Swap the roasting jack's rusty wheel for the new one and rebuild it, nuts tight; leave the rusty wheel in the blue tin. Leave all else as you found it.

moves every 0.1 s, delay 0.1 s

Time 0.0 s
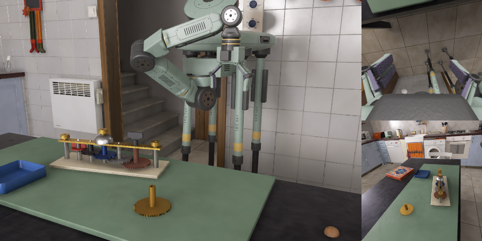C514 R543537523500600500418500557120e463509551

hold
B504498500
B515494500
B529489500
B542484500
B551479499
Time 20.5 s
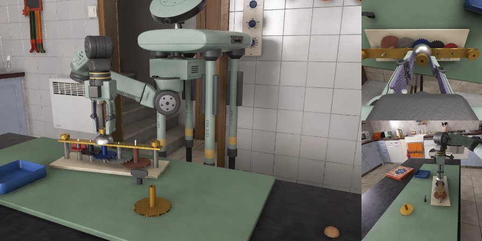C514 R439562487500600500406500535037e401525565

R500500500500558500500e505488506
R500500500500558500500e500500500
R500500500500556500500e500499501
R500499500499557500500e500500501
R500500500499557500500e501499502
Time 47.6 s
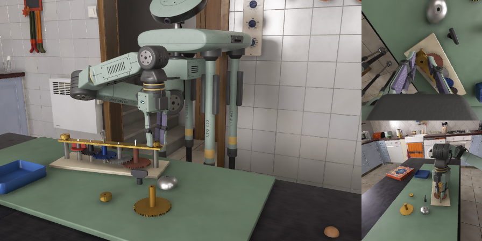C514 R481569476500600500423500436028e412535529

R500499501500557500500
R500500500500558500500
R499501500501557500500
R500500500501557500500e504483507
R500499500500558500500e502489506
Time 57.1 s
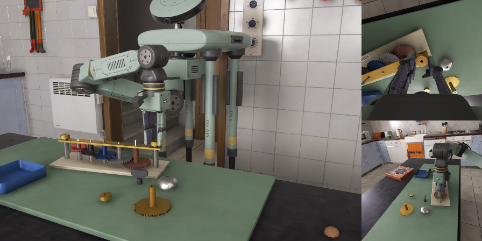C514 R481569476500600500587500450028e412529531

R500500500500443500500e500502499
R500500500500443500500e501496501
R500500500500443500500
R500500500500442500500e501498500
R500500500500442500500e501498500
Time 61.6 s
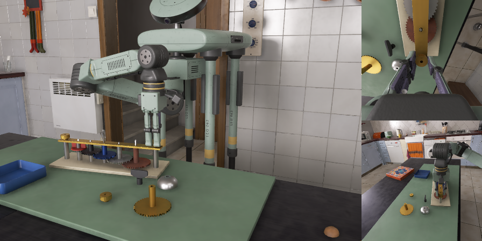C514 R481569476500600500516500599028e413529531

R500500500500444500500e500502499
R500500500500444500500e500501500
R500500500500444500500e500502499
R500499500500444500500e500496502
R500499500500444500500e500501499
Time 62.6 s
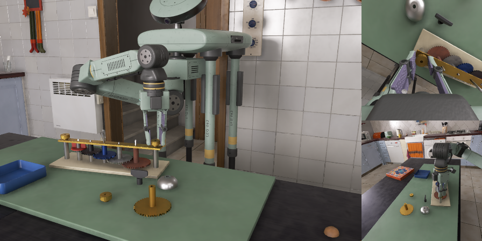C514 R481569476500600500405500469028e412530531

R500496501500466500500
hold
hold
hold
R500497501500522500510
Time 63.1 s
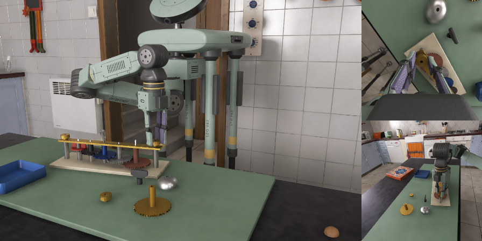C514 R481569476500600500425500434028e412533529

R500498501501544500509
R500500500501555500500e503475511
R500502499500554500500
R500502500500553500500
R500501501500554500500e502487508
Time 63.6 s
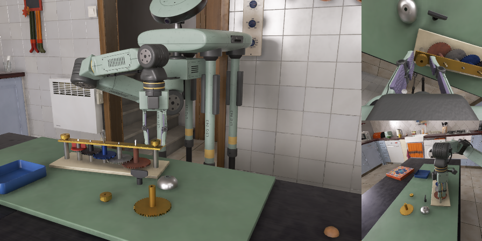C514 R481568476500600500400500509037e413524533

R500501501500553500500e501493504
R500501500500555500500e499502500
R500500500500554500500e499502500
R500500500500554500500e499503499
R500499500500555500500e500498501
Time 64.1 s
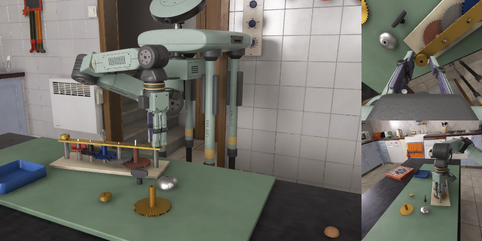C514 R481569476500600500451500587037e414521535

R500500500500555500500e500499501
R500500500500553500500e499502500
R500500500500554500500e500500500
R500500500500554500500e500499500
R500500500500547500487e500500500
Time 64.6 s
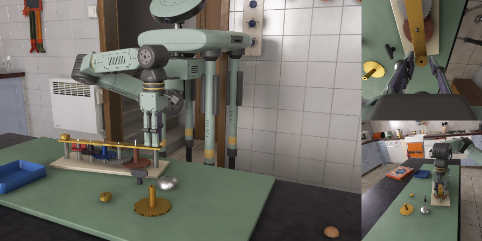C514 R481569476500600500546500589037e414521535

R500500500500510500500
R500500500500471500500
R500500500500450500500
R501500500500446500500
R501500500500445500500e499511494
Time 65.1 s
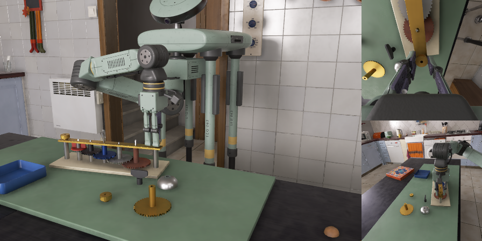C514 R481569476500600500527500596028e413526533

R500500500500445500495e499507497
R500500500500447500500e500499501
R500500500500446500500e500501500
R500500500500446500500e500498501
R500500500500446500500e500498501
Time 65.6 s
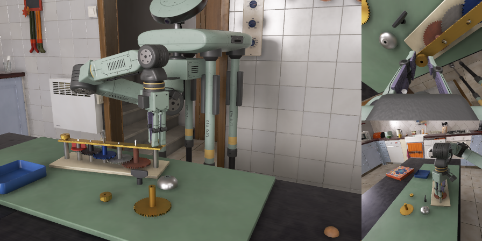C514 R481569476500600500434500575028e413530531

R500499500500447500500e501495502
R500499500500446500500e500500500
R500498500500446500500e501498500
R500498500500447500500
R500498500500446500500e500514492
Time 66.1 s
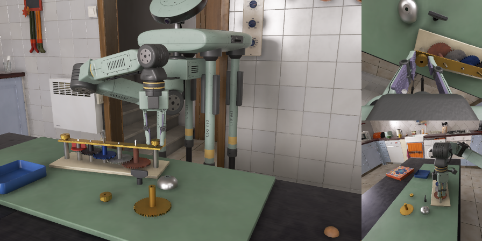C514 R481568476500600500401500487028e412529531

R500499500500449500500e501503497
R500499500500467501500
Re501494502
R500500500500498500500
hold
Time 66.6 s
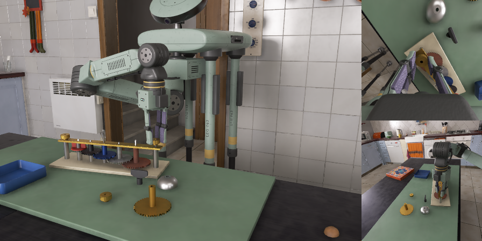C514 R481568476500600500424500434028e413531530

hold
R501489500500511500490
R504480499500523500500
R515484495500534500500
R527496490500541500500
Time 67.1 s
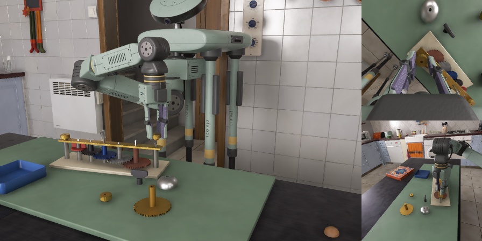C514 R482562476500600500412500453028e414526531

R535512487500544500500
R536526487500544500500e519499476
R530539489500546499500e512519472
R520545492499544499500e505524479
R511544496499537499500
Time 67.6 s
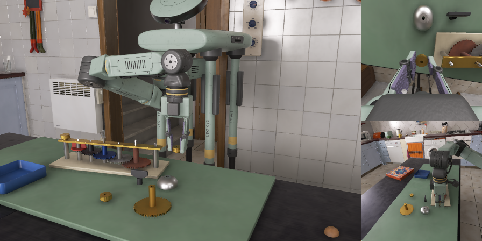C514 R499574470500600501405499531028e424522520

R505539499499529500500
R501527500500517500500
R500515500
R500507500500501499500
hold
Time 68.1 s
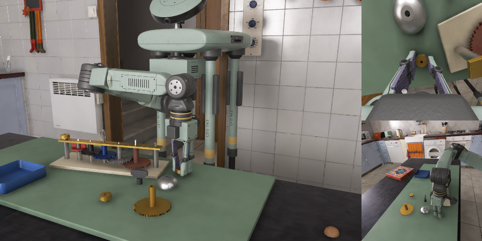C514 R501589469500600500422500562028e424528517

R500502500500500500500
hold
R500500500
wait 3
R500500500500500500514
R500501500
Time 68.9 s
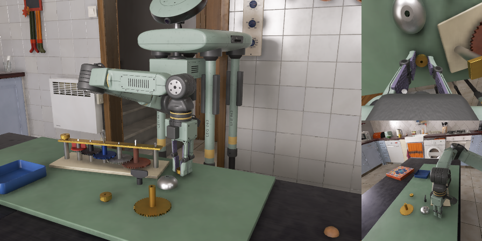C514 R501589469500600500422500562028e424528517

hold
R500501500
hold
hold
R500488501500511500500
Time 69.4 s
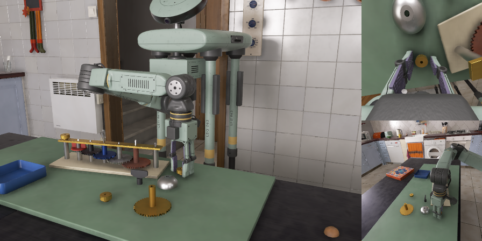C514 R501589469500600500422500562042e424528517

R499473501500523500500e501492503
R495457502500534500500e500487507
R489451503500541500500e498487510
R478449505500545500500e493484518
R469455508500544500500e489480528
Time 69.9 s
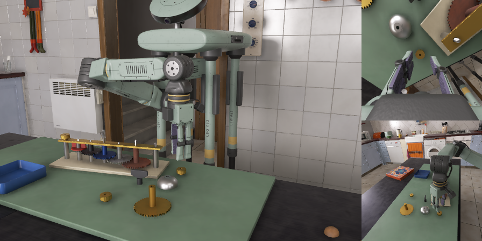C514 R498573470500600500457500590042e424523520

R458466512501545500500e483484535
R451477514501546500500e478496536
R445488515500546500500e476499541
R444495516500545500500
R445498517501544501500
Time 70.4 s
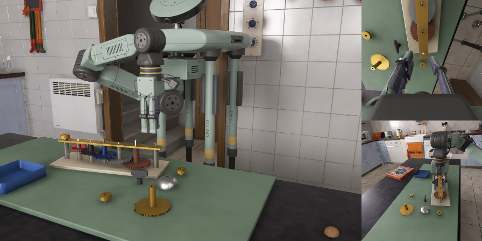C514 R476557476501600499538500593042e414518538

R444499516501545501500e487494546
R445499515500544500500e486506538
R444498516500545500500e488507538
R445499516501544500500
R444499516501545501500
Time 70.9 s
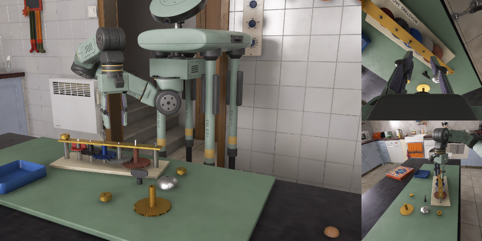C514 R447556484501600499593499536042e405518562

R445499515500545501500
R444500516500546501500e497505528
R445505516500545500500e495511523
R449513514500543500500e498506521
R459523511500537501500
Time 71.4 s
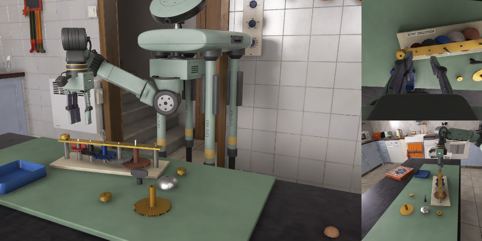C514 R417557492501600500590499455042e404518579

R472530508501529501500
R487526503500516501500
R496518501
R501508500
R501503500
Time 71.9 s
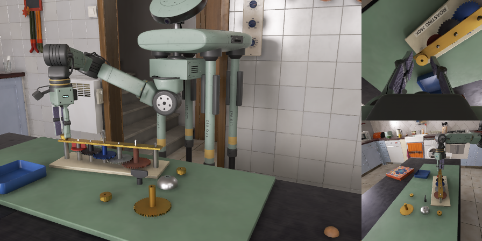C514 R404569495500600500562500422042e403520585

hold
hold
R500500500500500500460
R500500500500500500460
R500500500500500500460
hold
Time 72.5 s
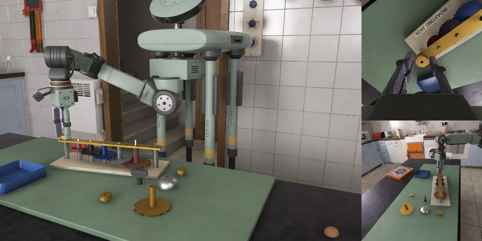C514 R404569495500600500562500422035e403521585

hold
hold
hold
R500500500501477500500
R500500500501454500500
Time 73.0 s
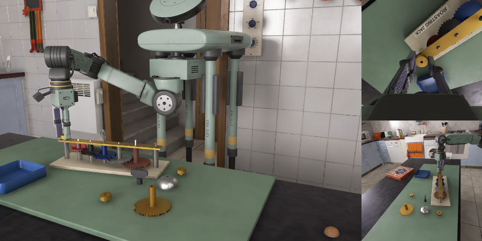C514 R404569495500600499562500422028e403521585

R500499500500443500500
R500499500500442500505
R500499500500443500500
R500499500500445500500e498505497
R500499500500446500500e499502499
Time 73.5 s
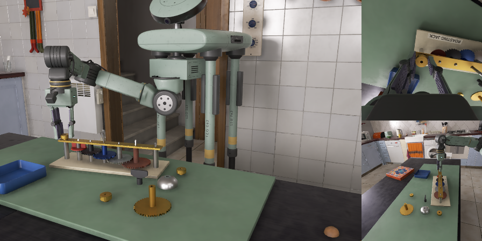C514 R404569495500600500600500504028e399530583

R500499500500447500500e499502498
R500499500500448500500e501497500
R501499500500447500500
R501499500500447500500e501496500
R501499500500447500500e501497500
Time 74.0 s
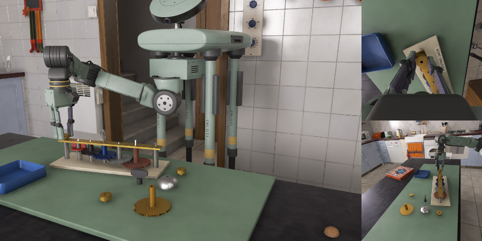C514 R404569495500600500553500585028e399530583

R501499500500447500500e499503499
R501499500500446500500e500500500
R501499500500447500500
R501499500500447500500e502495501
R501499501500448500500
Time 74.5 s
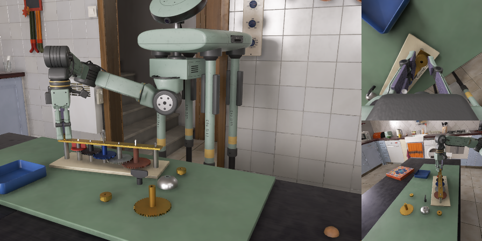C514 R404569495500600500460500592028e399531583

R501499501500446500500e498506498
R501499501501446500500
R501499501501451500500e498506497
R501499501501468500500
R500499501501487500500
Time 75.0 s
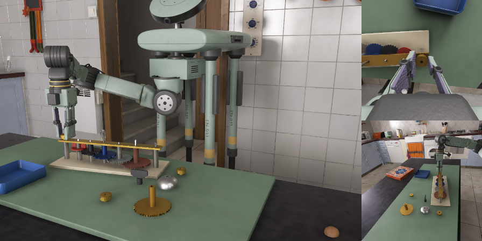C514 R404569495500600499402500521028e398533582

hold
hold
R500499501500524500510e503490503
R500500501500547500508
R501500501501557500500
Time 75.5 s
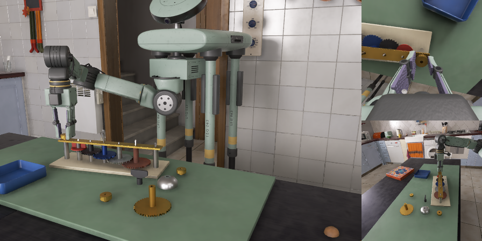C514 R404569495500600499403500522028e398532582

R500500501501557499500
R500499500500557500500
R500500500500558500500
R500500500500558500500e504490502
R500500500500558500500e503494502
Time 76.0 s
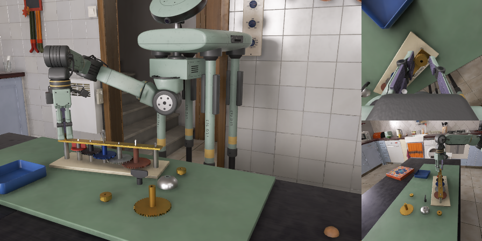C514 R404569495500600500470500595036e402523584

R500500500500557500500e500501501
R500500500500556500500e501499501
R500500500500557500500e499502501
R500500500500557500500e500500501
R501500500500558500500e499503500
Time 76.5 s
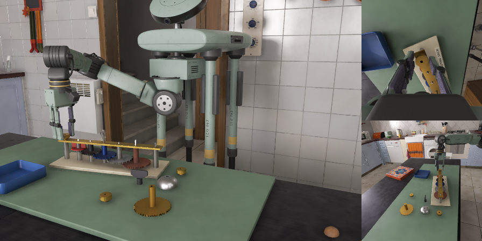C514 R404569495500600500567500574036e402521584

R500500500500557500500e501498501
R500500500500556500500e499501500
R500500500500556500500e501498500
R500500500500558500500e499503499
R500500500500558500500e501498500
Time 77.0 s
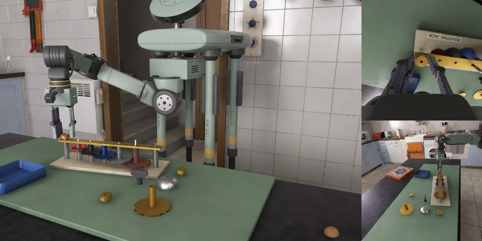C514 R404569495500600500598499480036e402521585

R500500499500558500500e500499500
R500500500500557500500e501497500
R500500500500557500500e500500500
R500500500500558500500e501499500
R500500500500557500500e500501499
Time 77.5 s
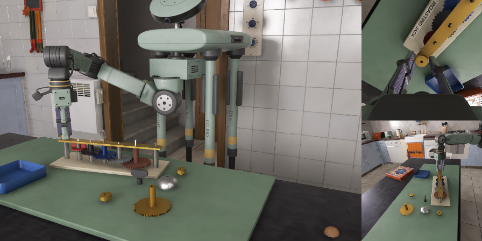C514 R404569495500600500530500405036e403521585

R500500500500557500500e500500499
R500500500500557500500e498503499
R500500500500558500500e500499499
R500500500500557500500
R500500500500550500487
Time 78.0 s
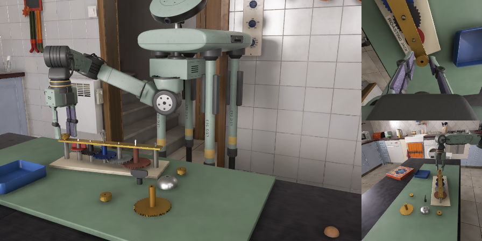C514 R404569495500600500433500426036e402521585

R500499500500512500500
R500500500500469500500
R500500500500447500500e489523497
R500500500500442500500
R500500500500441500500
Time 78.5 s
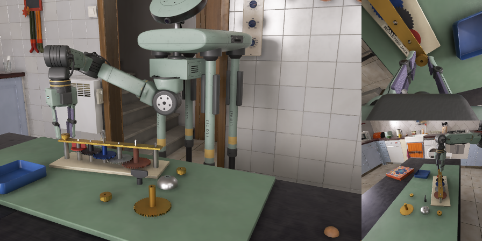C514 R404569495499600500433499426028e402521585

R500500500501442500500
R501500500501443500500
R501500500500442500500e498506498
R500500500500443500500
R500500500501442500500e501497500
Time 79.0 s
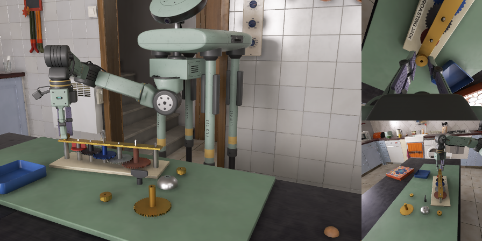C514 R404569495500600500532500405028e399530583

R500500500501442500500e501497500
R500500501500442500500e501497501
R500500501500443500500e500500500
R500500501500442500500e499503499
R500500500500443500500e500500500
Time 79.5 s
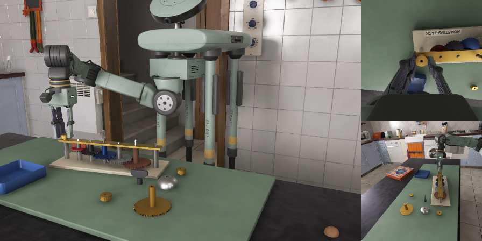C514 R404569495500600500598500481028e399529583

R500500500500444500500
R500500501500442500500e501497501
R500500501500443500500
R500500501500443500500e501497501
R500500500500442500500e501498501
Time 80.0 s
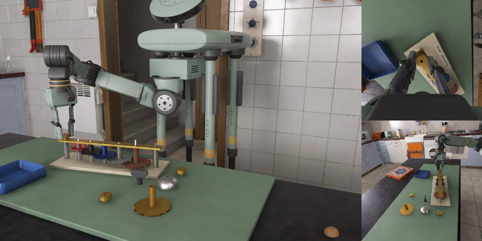C514 R404569495500600500567500575028e399530583

R500500500500443501500e500501500
R500500500500442500500e500500501
R500500500500443500500
R500500500500443500500e501497501
R500500500500442500500e500500501
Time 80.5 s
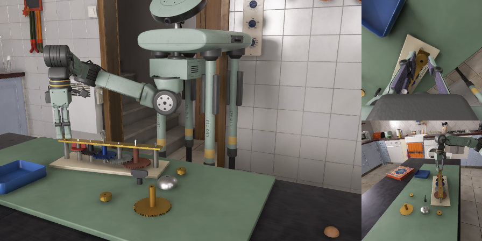C514 R404569495500600500469500595028e399530582

R500500500500442500500
R500500500500443500500e499503500
R500500500500447500500e501498501
R500500500500465500500
R500500500500486500500
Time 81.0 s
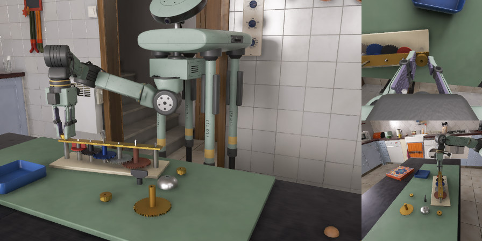C514 R404569495500600500403500522028e399531582

hold
hold
R500500500500524500510
R500501500500547500508
R500501500500557500500
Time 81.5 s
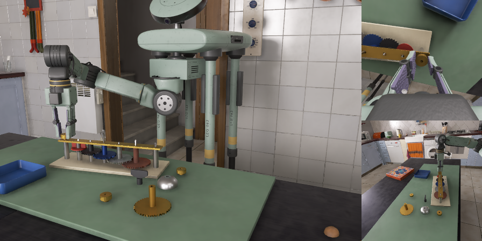C514 R404569495500600500402500522030e399531582

R500500501500557500500e508479505
R500500501500557500500
R500499500500557500500e505488503
R500500500499558500500e502496501
R500500500499557500500e500501501
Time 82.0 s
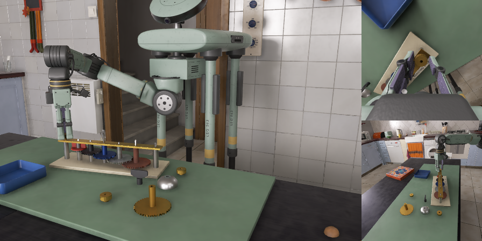C514 R404569495500600500470499596036e402521584

R501500500500558500500e500500500
R500500499500558500500e499501499
R500500500500556500500e500499500
R500500500500558500500e500501500
R500500500500557500500e500501500
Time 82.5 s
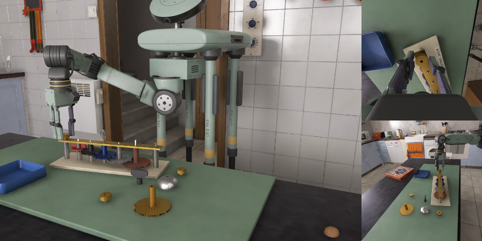C514 R404569495500600500567500574036e402521584

R500500500500556500500e500501500
R500500500500558500500e500499501
R500500500500558500500e499502500
R500500500500557500500e500499500
R500500500500557500500e500500500
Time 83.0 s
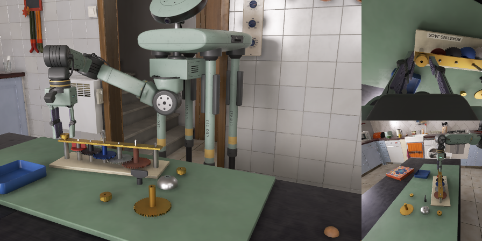C514 R404569495500600500598500478036e402522584

R500500500500558500500e501498500
R500500500500557500500e500501500
R500500500500558500500e500500500
R500500500500558500500e499502500
R500500500500557500500e500499500
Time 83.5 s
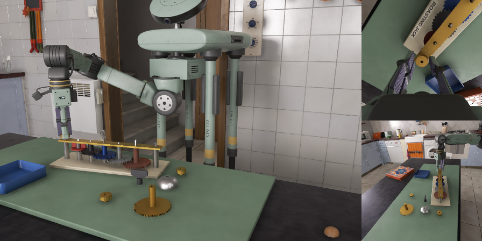C514 R404569495500600500530500405036e402521584

R500500500500557500500e500501499
R500500500500557500500e501499500
R500500500500558500500
R500499500500557500500e503492501
R500500500500549500487e500499499
